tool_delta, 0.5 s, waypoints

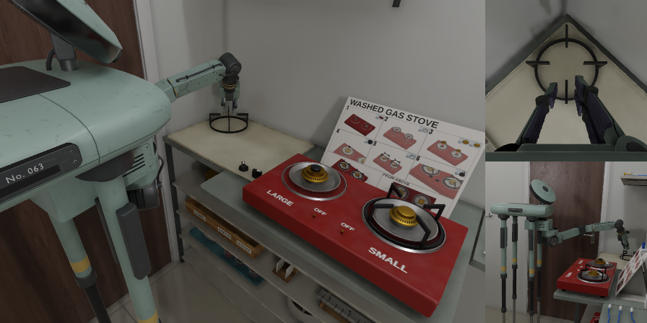R -48 494 1235, -3 89 45, 100 0 6, 30. Base. Camera 1459, 1 53 85, 100 -3 0

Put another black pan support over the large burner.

R480501544499501500500
